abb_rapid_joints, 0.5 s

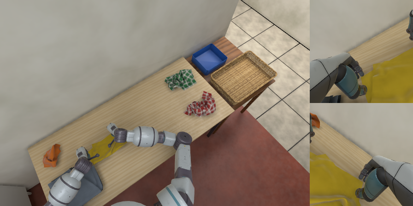R joints 77 38 -49 114 30 -86 49, 751 -113 42, 4 0 -100, 100 8 4, 33, tips 21 31 154, 30 84 155, 6 84 155. L joints 96 48 -75 119 36 -86 78, 716 143 43, 2 0 -100, -99 -16 -2, 32, tips 21 -32 153, 30 -84 155, 6 -84 154. Torso joints 379. Base. Camera 175 -167 1500, 38 -22 -90, -56 -83 -4
T_ROB_R: MoveAbsJ [76.7,37.8,-49.1,114.0,30.4,-85.6,49.2], vmax, fine, tool0;
T_ROB_R: g_MoveTo 33.0;
T_ROB_R: Set_thumb [21.3,30.8,153.7];
T_ROB_R: Set_index [29.7,84.0,154.6];
T_ROB_R: Set_middle [5.8,84.3,154.7];
T_ROB_L: MoveAbsJ [95.8,47.8,-75.0,119.2,35.8,-85.8,77.7], vmax, fine, tool0;
T_ROB_L: g_MoveTo 32.0;
T_ROB_L: Set_thumb [21.2,-31.8,153.1];
T_ROB_L: Set_index [29.7,-84.0,154.6];
T_ROB_L: Set_middle [5.7,-84.3,154.2];
Set_torso [378.7];
Set_base [0.0,0.0,0.0];

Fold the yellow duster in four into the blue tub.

T_ROB_R: MoveAbsJ [76.1,37.7,-49.3,113.8,29.7,-84.9,49.3], vmax, fine, tool0;
T_ROB_R: g_MoveTo 33.1;
T_ROB_R: Set_thumb [21.3,30.6,153.8];
T_ROB_R: Set_index [29.6,84.3,154.6];
T_ROB_R: Set_middle [5.8,84.5,154.8];
T_ROB_L: MoveAbsJ [95.5,47.6,-75.5,118.9,35.2,-85.3,78.0], vmax, fine, tool0;
T_ROB_L: g_MoveTo 32.3;
T_ROB_L: Set_thumb [21.2,-31.4,153.2];
T_ROB_L: Set_index [29.7,-84.2,154.6];
T_ROB_L: Set_middle [5.7,-84.4,154.2];
Set_base [0.1,0.1,0.0];
